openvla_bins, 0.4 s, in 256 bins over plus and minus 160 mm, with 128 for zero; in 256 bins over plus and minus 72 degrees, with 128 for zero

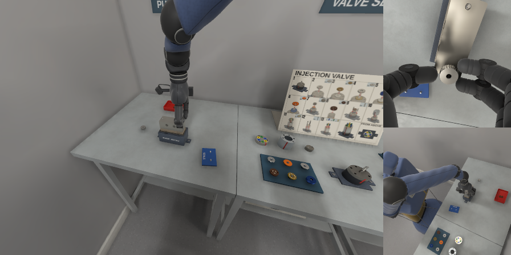R -43 -28 587, 0 76 65, 6 -65 76, 25, tips 0 -25 158, 15 23 160, -15 24 160. Base. Head 3 40. Camera 478, 0 -76 -65

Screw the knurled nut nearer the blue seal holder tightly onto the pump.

127 128 128 128 130 129 27 128 132 128 128 124 128 128 124 128 128 128 128 128 128
